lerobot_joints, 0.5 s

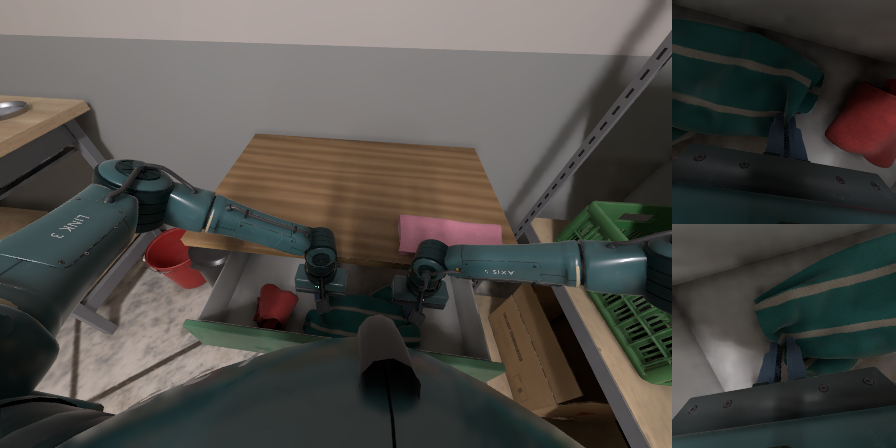R joints 72 30 -113 94 -106 63 -110, 391 -129 689, -8 -1 -100, -2 100 -1, 9. L joints 76 23 -117 93 78 -60 76, 385 88 693, -8 0 -100, -1 100 1, 3. Torso joints 366. Base. Camera 108 12 1293, 67 10 -73, 15 -99 0
{"right_j1.pos": 72.4, "right_j2.pos": 29.9, "right_j3.pos": -113.2, "right_j4.pos": 94.2, "right_j5.pos": -105.5, "right_j6.pos": 62.6, "right_j7.pos": -110.2, "right_grip.pos": 8, "left_j1.pos": 75.7, "left_j2.pos": 22.6, "left_j3.pos": -117.1, "left_j4.pos": 92.8, "left_j5.pos": 78.2, "left_j6.pos": -60.4, "left_j7.pos": 76.0, "left_grip.pos": 3, "t1.pos": 366.1, "forward.pos": 0.0, "left.pos": 0.0, "turn_left.pos": 0.0}

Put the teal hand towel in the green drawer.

{"right_j1.pos": 71.8, "right_j2.pos": 29.6, "right_j3.pos": -113.3, "right_j4.pos": 93.3, "right_j5.pos": -105.8, "right_j6.pos": 62.0, "right_j7.pos": -110.5, "right_grip.pos": 1, "left_j1.pos": 75.1, "left_j2.pos": 22.3, "left_j3.pos": -117.1, "left_j4.pos": 91.9, "left_j5.pos": 78.1, "left_j6.pos": -60.1, "left_j7.pos": 75.6, "left_grip.pos": 0, "t1.pos": 366.1, "forward.pos": 0.0, "left.pos": 0.0, "turn_left.pos": 0.0}
